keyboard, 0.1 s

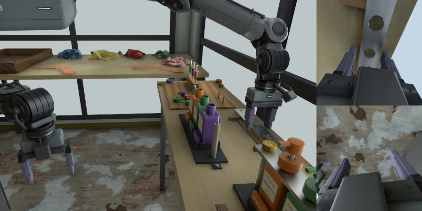R -298 413 471, 0 100 0, -93 0 -37, 94. L 330 334 616, 0 100 0, 100 0 8, 58. Base. Camera 1163, 0 40 92, 100 -1 0

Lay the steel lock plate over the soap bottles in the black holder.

-
